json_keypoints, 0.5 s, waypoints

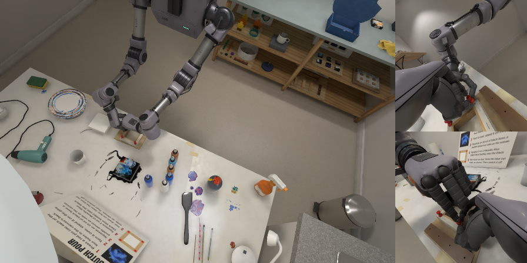R 534 -43 792, -35 63 -69, 93 34 -15, 1, tips 16 34 109, 22 55 110, 5 45 64, -12 43 57, -28 40 52. L 538 -44 830, -6 -42 -91, 12 90 -43, 0, tips 21 -44 80, 20 -45 124, 5 -44 74, -11 -40 66, -27 -38 60. Base. Camera 978 414 1914, -47 -7 -88, -41 90 14
{"right": {"points": [576.4, -119.5, 875.0, 524.4, -47.0, 794.0, 544.3, -39.6, 790.7], "thumb": [15.7, 33.6, 108.7], "index": [21.6, 55.2, 109.8], "middle": [5.0, 44.8, 64.0], "ring": [-11.7, 42.8, 56.8], "little": [-27.7, 40.2, 51.9]}, "left": {"points": [544.7, 7.0, 938.4, 539.2, -34.6, 825.6, 536.8, -52.6, 834.1], "thumb": [20.9, -43.9, 80.3], "index": [20.3, -45.5, 123.9], "middle": [5.0, -43.7, 74.1], "ring": [-11.3, -39.7, 66.1], "little": [-27.1, -37.7, 59.6]}, "base": [0.0, 0.0, 0.000]}

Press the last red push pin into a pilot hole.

{"right": {"points": [575.9, -119.1, 874.2, 524.7, -46.4, 793.0, 543.2, -39.5, 789.9], "thumb": [17.2, 39.1, 106.0], "index": [20.6, 50.1, 106.7], "middle": [5.0, 44.8, 63.4], "ring": [-11.8, 42.7, 56.8], "little": [-27.8, 40.2, 52.0]}, "left": {"points": [543.9, 5.3, 932.0, 538.7, -36.2, 819.1, 536.3, -54.2, 827.6], "thumb": [21.0, -44.2, 80.0], "index": [20.0, -46.8, 124.9], "middle": [5.0, -43.7, 74.0], "ring": [-11.2, -39.7, 66.1], "little": [-26.8, -37.7, 59.8]}, "base": [0.0, 0.1, 0.000]}
